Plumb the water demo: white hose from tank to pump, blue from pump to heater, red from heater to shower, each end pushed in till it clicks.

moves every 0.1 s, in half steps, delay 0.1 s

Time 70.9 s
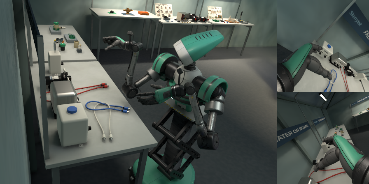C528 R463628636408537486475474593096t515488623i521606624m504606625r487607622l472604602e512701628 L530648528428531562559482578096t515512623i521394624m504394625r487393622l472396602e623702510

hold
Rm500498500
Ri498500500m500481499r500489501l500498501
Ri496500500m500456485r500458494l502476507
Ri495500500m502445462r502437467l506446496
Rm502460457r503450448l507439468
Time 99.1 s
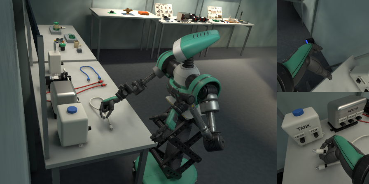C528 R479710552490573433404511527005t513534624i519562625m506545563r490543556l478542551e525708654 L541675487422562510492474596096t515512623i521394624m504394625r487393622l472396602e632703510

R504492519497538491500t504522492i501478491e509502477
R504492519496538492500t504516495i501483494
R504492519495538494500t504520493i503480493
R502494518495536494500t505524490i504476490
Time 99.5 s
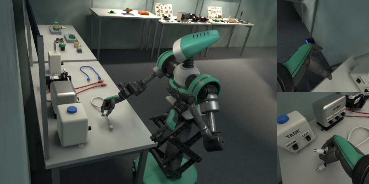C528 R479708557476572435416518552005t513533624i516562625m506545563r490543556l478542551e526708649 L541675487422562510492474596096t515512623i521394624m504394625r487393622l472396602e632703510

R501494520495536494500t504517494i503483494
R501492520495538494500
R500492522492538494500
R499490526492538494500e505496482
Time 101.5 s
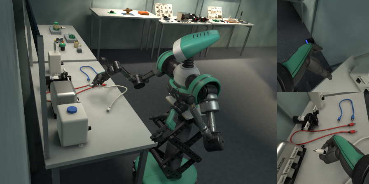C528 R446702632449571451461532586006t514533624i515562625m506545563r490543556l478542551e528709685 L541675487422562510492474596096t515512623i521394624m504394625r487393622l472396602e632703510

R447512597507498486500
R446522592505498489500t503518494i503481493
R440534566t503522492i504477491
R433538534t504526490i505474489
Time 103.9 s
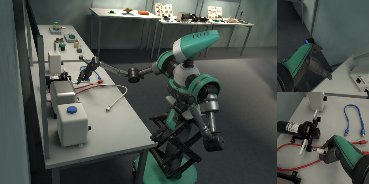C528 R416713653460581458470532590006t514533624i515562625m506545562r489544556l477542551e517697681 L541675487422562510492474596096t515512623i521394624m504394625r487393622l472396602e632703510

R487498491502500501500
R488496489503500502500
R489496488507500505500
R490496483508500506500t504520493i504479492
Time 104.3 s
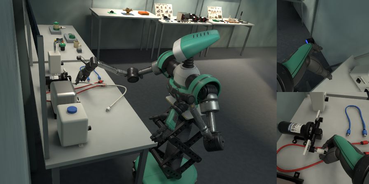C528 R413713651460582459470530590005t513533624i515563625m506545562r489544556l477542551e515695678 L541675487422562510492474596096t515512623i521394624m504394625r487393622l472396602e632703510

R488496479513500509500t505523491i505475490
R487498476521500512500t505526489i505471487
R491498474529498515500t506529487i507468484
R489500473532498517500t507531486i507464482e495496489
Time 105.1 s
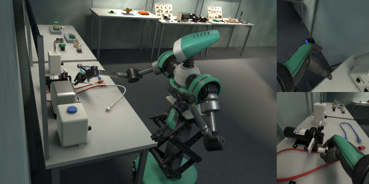C528 R411714649445583491470490595001t511540621i515567625m506545563r489544556l477542551e514695675 L542674488422562510492475596096t515512623i521394624m504394625r487393622l472396602e632703510

R483500479510496507500
R487498484483496493500
R486494488467494487500
R486494488465494488500
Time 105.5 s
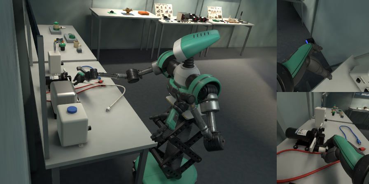C528 R410713648446583490470492595000t509541621i514568626m506545563r489544556l477542551e514695673 L542674488422562510492475596096t515512623i521394624m504394625r487393622l472396602e632703510

R487494486476496493500
R489496485489496498500
hold
hold
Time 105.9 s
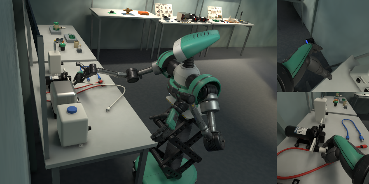C528 R410713648449584482469502595000t508541621i514568626m506545563r489544556l477542551e514694673 L542674488422562510492475596096t515512623i521394624m504394625r487393622l472396602e632703510

R497498493
R503498499
R503498499
hold
hold
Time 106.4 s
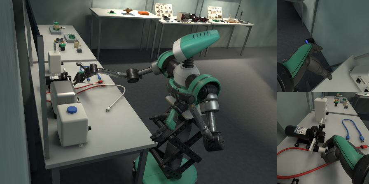C528 R410713648449584481468502595001t510541621i515568626m506545563r489544556l477542551e514695675 L541675487422562510492474596096t515512623i521394624m504394625r487393622l472396602e632703510

R501498496498498499500t507522490i506468488
Rt502508497i502489497
Rt500500499i500501500
R501498496t500499500i500502500
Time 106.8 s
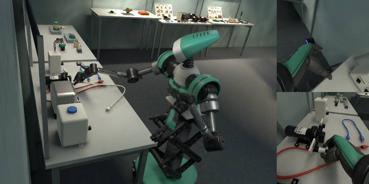C528 R410713649449584480468503595002t510539622i515568626m506545563r489544556l477542551e514695675 L541675487422562510492474596096t515512623i521394624m504394625r487393622l472396602e632703510

Rt500499500i500501500
Rt500498500i500501500
Rt501492501i500504500m500499502r500499501l500499501
Rt503487502i501505499m500499506r500500503l501498504
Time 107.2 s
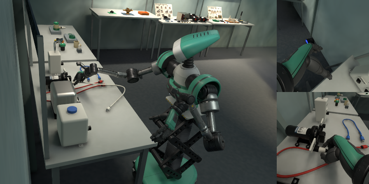C528 R410713648450584480468503595005t510538621i514572626m506545563r489544556l477542551e514695675 L541675487422562510492474596096t515512623i521394624m504394625r487393622l472396602e632703510

Rt504488502i501503499r500499504l501499503
Rt503492502i500499500m500500506r500498507l501498505
R503496502t502495501i500496500m500500506l500500503
R514478507r500499502l500500503
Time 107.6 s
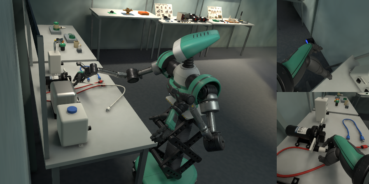C528 R410713648450584480468503595020t513524624i515575625m506544570r490541562l478540556e514695675 L541675487422562510492474596096t515512623i521394624m504394625r487393622l472396602e632703510

R528458512499500502500t501499500r500500502l501500502
R541444518492492504500i500498500m500500501e512506550
R547442523485486507500m500500501e522510566
R548448526482480509500r500499501l500499501
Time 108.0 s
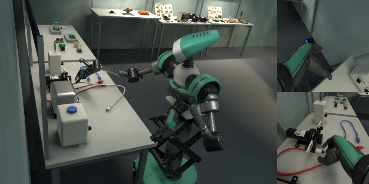C528 R415706650449583477466505594020t514523624i515572625m506544573r490541565l479540558e516696681 L541675487422562510492474596096t515512623i521394624m504394625r487393622l472396602e632703510

R543454525479478510500
R540458523476476510500
R540460523474476509500
R542458524474478509500
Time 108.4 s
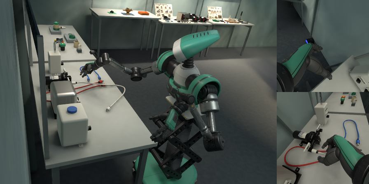C528 R425695654448574458452515586020t514523624i515572625m506544574r490540566l478539559e523699694 L541675487422562510492474596096t515512623i521394624m504394625r487393622l472396602e632703510

R543456525477480509500
R545458523483486503500
R540464520490490500500
R524478511
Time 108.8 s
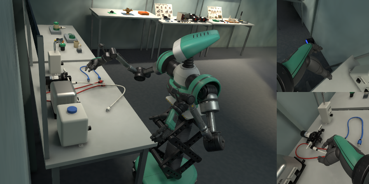C528 R434686659451563440439525575020t514523624i515572625m506544574r490540566l478539559e531702703 L541675487422562510492474596096t515512623i521394624m504394625r487393622l472396602e632703510

hold
hold
hold
hold
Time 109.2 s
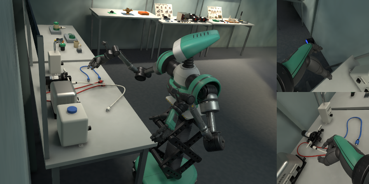C528 R437683660453562437438527574020t514523624i515572625m506544574r490540566l478539559e532702704 L541675487422562510492474596096t515512623i521394624m504394625r487393622l472396602e632703510

hold
B499505500
B498515500
B497526500
B496535500
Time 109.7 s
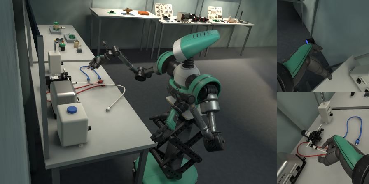C528 R437684659453562437438527573020t514523624i515572625m506544574r490540566l478539559e534702702 L542674486422562510492475596096t515512623i521394624m504394625r487393622l472396602e633703508

B494543499
B494549499
B493553499
R501498498 B493554500
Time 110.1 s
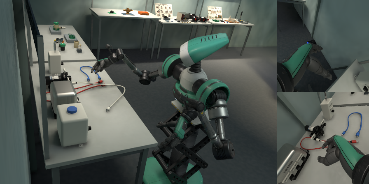C528 R447683644453562437438527574020t514523624i515572625m506544574r490540566l478539559e543702688 L551675471422562510492474596096t515512623i521394624m504394625r487393622l472396602e642703493

B493553500
B494549500
B494544499
B495537499
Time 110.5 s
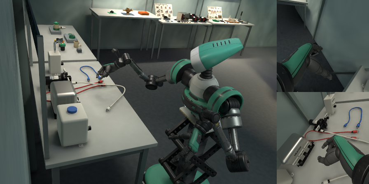C528 R460683624452562438438526574020t514523624i515572625m506544574r490540566l478539559e555702669 L564675451422562510492474596096t515512623i521394624m504394625r487393622l472396602e654703474

B496529500
B498518500
B499508500
hold
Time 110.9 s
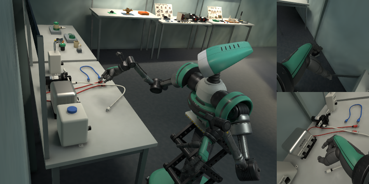C528 R467683613452562438438526574020t514523624i515572625m506544574r490540566l478539559e562702658 L571675440422562510492474596096t515512623i521394624m504394625r487393622l472396602e661703463

hold
hold
hold
hold
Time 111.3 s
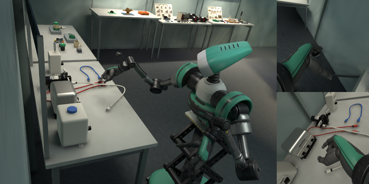C528 R466684615452562438438527574020t514523624i515572625m506544574r490540566l478539559e562702658 L570674441422562510492474596096t515512623i521394624m504394625r487393622l472396602e661703463

hold
hold
hold
hold
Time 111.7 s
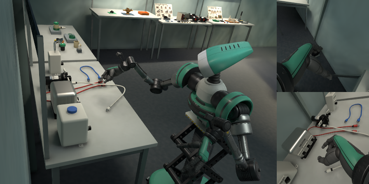C528 R466683614452562438438527574020t514523624i515572625m506544574r490540566l478539559e562702658 L570675441422562510492474596096t515512623i521394624m504394625r487393622l472396602e661703463

hold
R518520502502492504500t501502500i500498500
R533540508504482508500t501508499i501491499m500500499r500500499l501501499
R545548512508472510500t500503500i500497500m499500500r501500500l501500500
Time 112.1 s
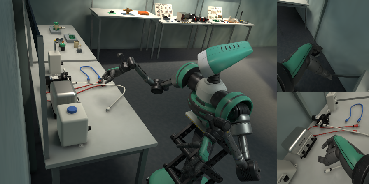C528 R469686614454562437435525572018t515524624i515570625m506544574r490540566l478539559e564703658 L570675440422562510492474596096t515512623i521394624m504394625r487393622l472396602e661703463

R548542511509466511500t500498500i500502500m500500501r500500501
R546542510512464511500m500500501r500500501l500500501
R540542508515464510500
R533546506516466509500
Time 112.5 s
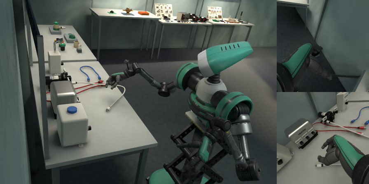C528 R480697617466564431416513553018t515524624i516570625m506544574r490540566l479539560e582711664 L570675441422562510492474596096t515512623i521394624m504394625r487393622l472396602e661703463

R524552504516466509500
R514558500517468507500
R507562493517472507500
R502560487514480505500
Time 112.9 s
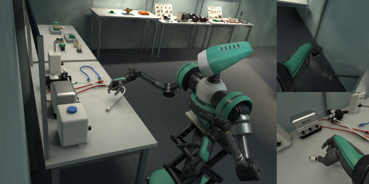C528 R483707617477570433407504536019t515523624i515571625m506544574r490540566l479539560e589712666 L570675441422562510492474596096t515512623i521394624m504394625r487393622l472396602e661703463

R499552484508488503500
R498530489
hold
hold
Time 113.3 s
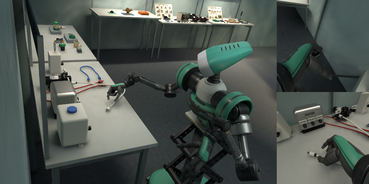C528 R483716615481573435404500528019t515523624i515571625m506544574r490540566l479539560e591712666 L570675441422562510492474596096t515512623i521394624m504394625r487393622l472396602e661703463

hold
hold
R495510479500502500500t500501500i499498500
R488520460500504500500t500503500i500496500
R487528452500506500500t502516496i502485496m500500497r500500498l500500498
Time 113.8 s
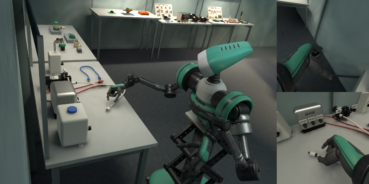C528 R483717612480573435404500529018t515524624i515570625m506544574r490540566l479539560e591713666 L570674441422562510492474596096t515512623i521394624m504394625r487393622l472396602e661703463

R488532458500508500500t500501500i500498500m499500500r500500499l501500500
R493534468t501511497i501488497m500500499r500500498l500500499
R495532479t499493502i499507502m500500502r500500501l500500501
R498528489
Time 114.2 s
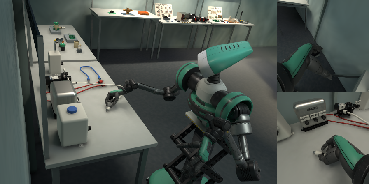C528 R481724604478573436406500533003t516534622i516559623m506544573r490540565l479539559e589716660 L570675441422562510492474596096t515512623i521394624m504394625r487393622l472396602e661703463

R499520494t499492502i499509502m500500501
R499514497
hold
hold
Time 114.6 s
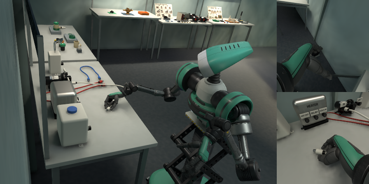C528 R480728603477573435406500533014t516526624i516567625m506544574r490540566l478539560e589717659 L570675441422562510492474596096t515512623i521394624m504394625r487393622l472396602e661703463

hold
Rt499504500i500495500
hold
Ri500495500
